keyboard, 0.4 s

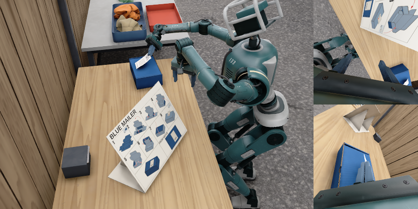R -93 937 1694, -28 35 -90, -59 -80 -13, 0. L 86 834 1226, 2 99 14, -88 -5 48, 80. Base. Camera 1086, -3 62 79, 100 5 0

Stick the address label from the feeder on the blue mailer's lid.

R> d14 f38 w3 x1
